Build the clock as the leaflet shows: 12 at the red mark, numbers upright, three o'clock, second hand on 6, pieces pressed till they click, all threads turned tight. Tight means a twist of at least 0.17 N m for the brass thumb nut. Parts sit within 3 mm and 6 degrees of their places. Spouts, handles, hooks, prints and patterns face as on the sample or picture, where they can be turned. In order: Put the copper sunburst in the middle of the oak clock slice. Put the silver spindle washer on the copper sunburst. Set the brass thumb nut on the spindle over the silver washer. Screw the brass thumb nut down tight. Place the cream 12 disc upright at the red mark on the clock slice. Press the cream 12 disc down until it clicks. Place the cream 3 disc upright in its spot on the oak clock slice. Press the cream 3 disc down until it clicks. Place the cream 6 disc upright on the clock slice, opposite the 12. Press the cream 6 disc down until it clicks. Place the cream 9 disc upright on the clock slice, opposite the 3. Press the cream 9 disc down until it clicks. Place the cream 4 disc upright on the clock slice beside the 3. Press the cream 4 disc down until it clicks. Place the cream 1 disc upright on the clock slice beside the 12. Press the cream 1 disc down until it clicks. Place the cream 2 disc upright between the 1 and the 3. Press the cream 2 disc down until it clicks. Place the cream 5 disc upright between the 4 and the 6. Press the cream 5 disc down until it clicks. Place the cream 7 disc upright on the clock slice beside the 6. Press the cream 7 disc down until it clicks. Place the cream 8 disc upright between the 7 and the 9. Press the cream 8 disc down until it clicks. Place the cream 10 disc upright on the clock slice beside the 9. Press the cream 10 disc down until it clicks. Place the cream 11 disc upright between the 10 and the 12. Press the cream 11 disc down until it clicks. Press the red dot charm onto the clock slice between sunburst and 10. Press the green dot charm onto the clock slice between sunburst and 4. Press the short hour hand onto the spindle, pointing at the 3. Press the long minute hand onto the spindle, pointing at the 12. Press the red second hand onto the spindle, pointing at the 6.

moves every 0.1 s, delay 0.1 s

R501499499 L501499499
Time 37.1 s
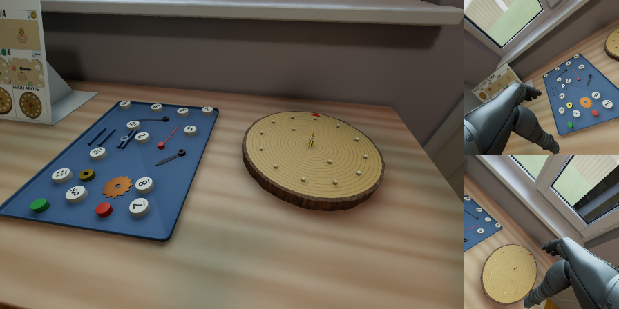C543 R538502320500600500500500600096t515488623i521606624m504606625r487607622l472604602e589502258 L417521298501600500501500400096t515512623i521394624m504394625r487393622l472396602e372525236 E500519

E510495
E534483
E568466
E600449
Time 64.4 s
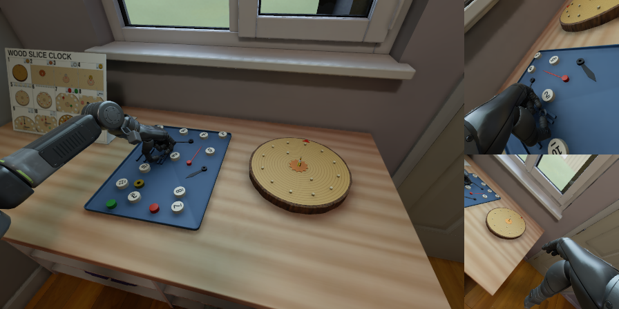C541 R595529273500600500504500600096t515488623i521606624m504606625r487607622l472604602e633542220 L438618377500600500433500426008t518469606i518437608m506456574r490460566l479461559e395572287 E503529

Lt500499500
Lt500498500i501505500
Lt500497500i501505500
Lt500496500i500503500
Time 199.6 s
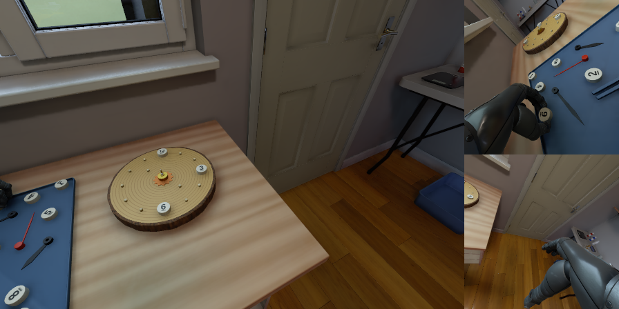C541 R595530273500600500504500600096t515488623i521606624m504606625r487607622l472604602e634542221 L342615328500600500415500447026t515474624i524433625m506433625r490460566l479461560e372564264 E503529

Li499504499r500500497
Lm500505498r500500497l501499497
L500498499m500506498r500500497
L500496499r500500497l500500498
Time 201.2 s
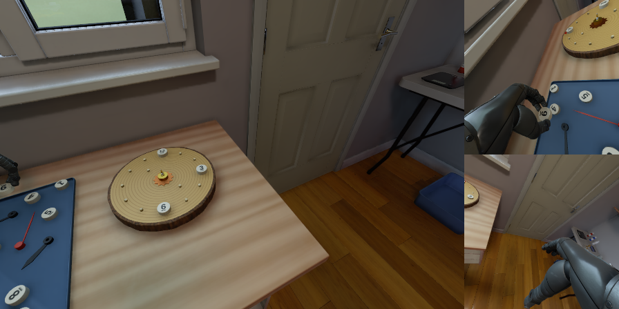C541 R595530273500600500504500600096t515488623i521606624m504606625r487607622l472604602e634542221 L359599331499600499471499404024t515472624i524433625m506433625r490458556l478458551e361559233 E503529

L534494505500462499500
L534495506500460500500
L534495506500459500500
L535495507501457500500e508504539
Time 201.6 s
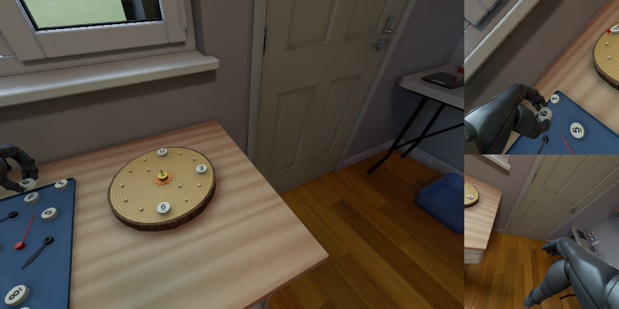C541 R595530273500600501504499600096t515488623i521606624m504606625r487607622l472604602e634542221 L373597333500600499525499403024t515472624i524433626m506433625r490457556l478458551e361559234 E503529

L536496506501456500500e514505549
L536496506500456500500e520506557
L536499505499457500500e526508560
L530500505499463500500e526506551
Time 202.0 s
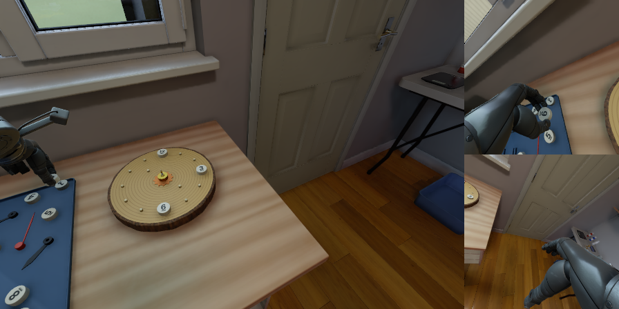C541 R595530273500600501504499600096t515488623i521606624m504606625r487607622l472604602e634542221 L389596336500600501580500440024t515472624i524433626m506433625r490457556l478458551e368562258 E503529

L524500504499470500500e524500540
L520501503499475500500e520484531
L522500503499475500500e521466529
L524500503500471500500e526456529
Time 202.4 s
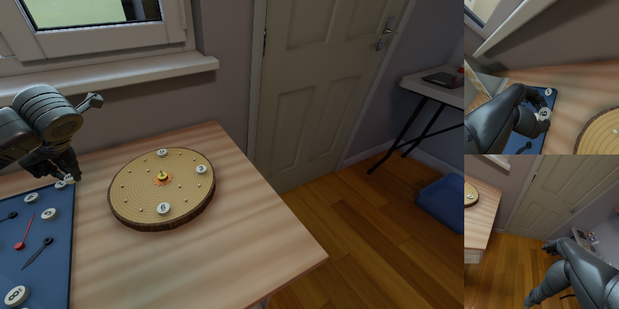C541 R595530273500600500504500600096t515488623i521606624m504606625r487607622l472604602e634542220 L399597338500600500598500478024t515472624i524433626m506433625r490457556l478458551e377557272 E503529

L527500503500466500500e534455531
L529502504500462500500e541461532
L532503504500459500500e545473532
L531506504500460500500e543485528
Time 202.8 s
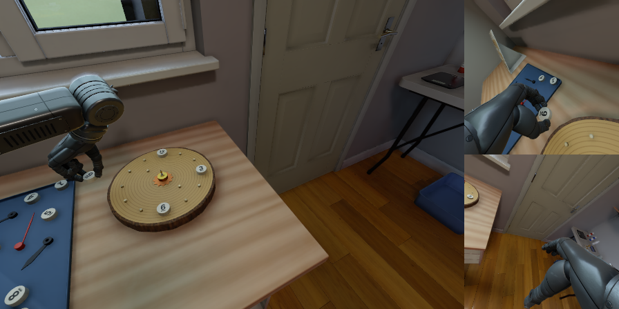C541 R595530274500600501504499600096t515488623i521606624m504606625r487607622l472604602e634542221 L409597339500600500598500520024t515472624i524433626m506433625r490457556l478458551e388543282 E503529

L529508504500464500500e539492523
L521512502500474499500e529497517
L513515501500484499500e519499510
L505513500500492499500e511500506
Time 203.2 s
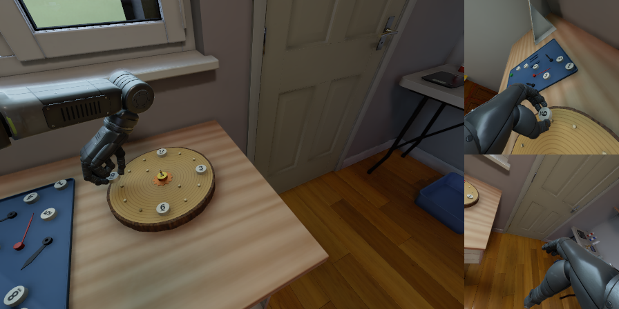C541 R595530273500600500504500600096t515488623i521606624m504606625r487607622l472604602e633542220 L420601341500600500576500565024t515472624i524433626m506433625r490457556l478458551e403539291 E503529

L501508499e506500504
L499503499e502499501
hold
L499499499500500500500
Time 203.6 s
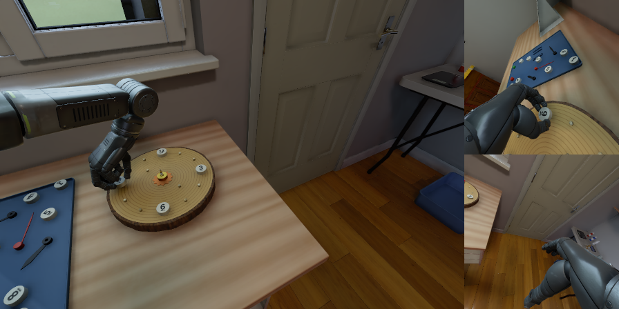C541 R595530273500600500504500600096t515488623i521606624m504606625r487607622l472604602e633542220 L422605341500600500571500570024t515472624i524433626m506433625r490457556l478458551e406538293 E503529

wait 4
L499500499t502488497i498507498m501507498
L498500499
hold
hold
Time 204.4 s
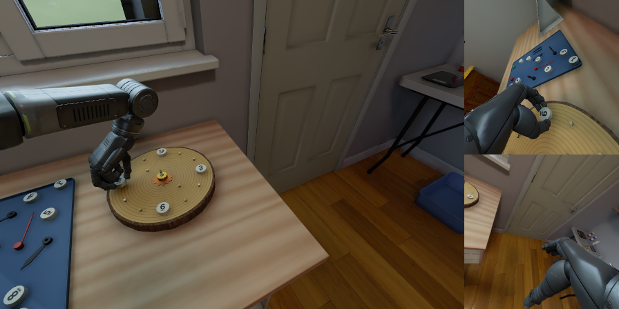C541 R594530273500600500504500600096t515488623i521606624m504606625r487607622l472604602e633542220 L422605341500600500571500570024t515472624i523433625m507433625r490457556l478458551e406538293 E503529

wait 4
L500501499501499500500
L500503499501497500500
L499504499
L499504500
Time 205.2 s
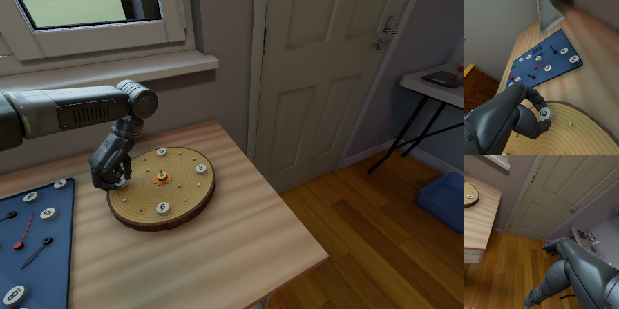C541 R595530273500600500504500600096t515488623i521606624m504606625r487607622l472604602e633542220 L422606341500600501570500572024t515472624i523433625m507433625r490457556l478458551e406539293 E503529

L499504500
L499504499
Lt500488497i500506498
hold
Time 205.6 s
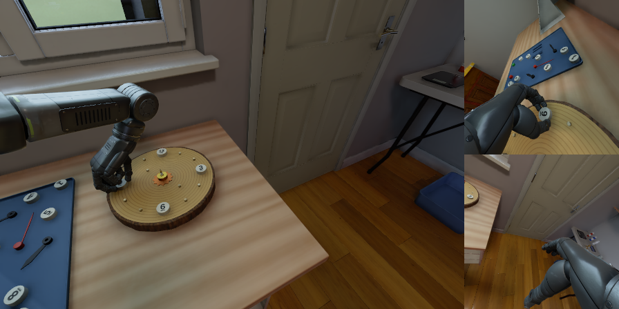C541 R595530273500600500504500600096t515488623i521606624m504606625r487607622l472604602e633542220 L422608341500600500570500572024t515472624i523433625m507433625r490457556l478458551e406540293 E503529

hold
L499499499t500494499i499503500m500503499
L499498499t501500500i499500500m500501500
Lt501501500i499499500m500499500
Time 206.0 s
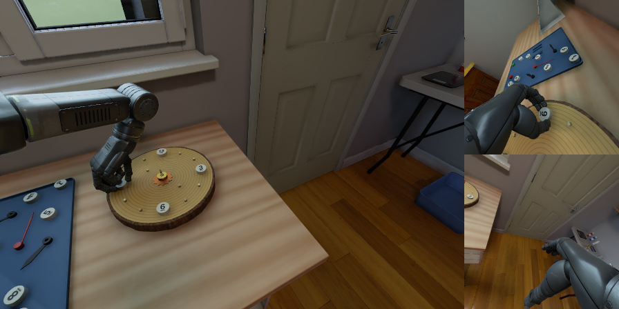C541 R595530273500600500504500600096t515488623i521606624m504606625r487607622l472604602e633542220 L422608341500600500570500572025t515473625i524433625m507433626r490457556l478458551e406540293 E503529

L500497500t501501500i500498500m500498500
L500495500t500502500i500498500m500498500
L500493499t500502500i500497500m500497500
L499492499t500503500i500497500m500497500
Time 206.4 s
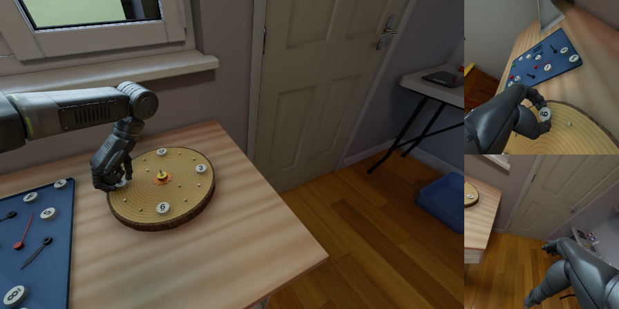C541 R595530273500600500504500600096t515488623i521606624m504606625r487607622l472604602e633542220 L422606341500600501570500572030t515475625i523430625m507430626r490457556l478458551e406539293 E503529

L498492499t500496500i500503500m499504500r501503510l501503508
L498494499t500494500i500509500m499509500
L499496499i500511500
L499497499t500495500i500505500m500506499
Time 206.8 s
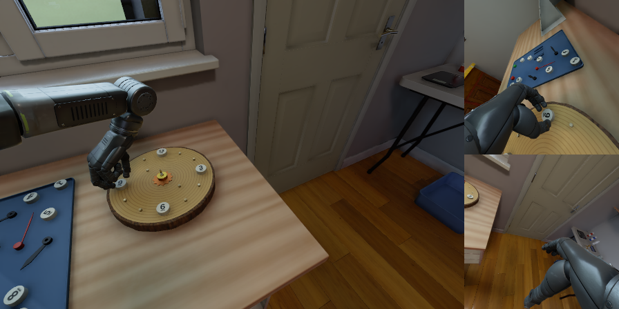C541 R595530273500600500504500600096t515488623i521606624m504606625r487607622l472604602e633542220 L421604341500600500570500572022t515472625i523435625m506435626r490460565l479461558e406538292 E503529

Lt500495500i500504500m500504500
Lt500498500i501500500m500501500
L500500499t500496498i500503499m500503499
Lt500498500i500501500m500501500
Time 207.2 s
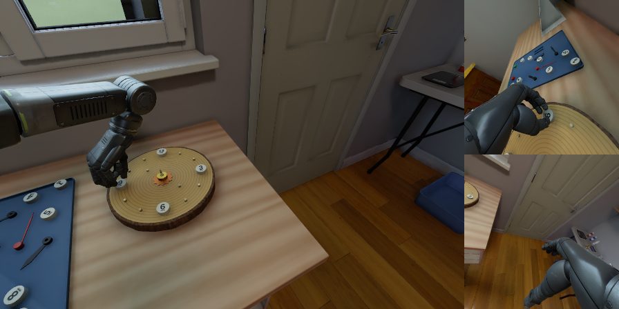C541 R595530273500600500504500600096t515488623i521606624m504606625r487607622l472604602e633542220 L421604341500600500570500572013t515467625i524440625m506440626r491460566l479461559e406538292 E503529

L500501499
L499502499
L499503499
L499504499
